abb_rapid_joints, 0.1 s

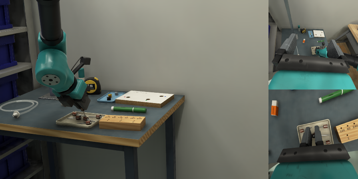R joints -24 65 87 69 -27 113, 701 72 60, 68 9 -72, 13 -99 -1, 13. L joints -15 4 121 51 -21 121, 564 229 463, 93 -8 -35, -5 -100 8, 94. Camera -134 -747 400, 78 57 -25, 58 -81 -5
T_ROB_R: MoveAbsJ [-23.8,64.9,87.1,68.9,-26.9,113.1], vmax, fine, tool0;
T_ROB_R: g_MoveTo 12.8;
T_ROB_L: MoveAbsJ [-14.7,4.3,121.3,50.6,-21.5,121.3], vmax, fine, tool0;
T_ROB_L: g_MoveTo 94.0;

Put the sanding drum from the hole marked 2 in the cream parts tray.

T_ROB_R: MoveAbsJ [-24.4,65.0,89.9,64.8,-28.2,118.3], vmax, fine, tool0;
T_ROB_R: g_MoveTo 11.0;
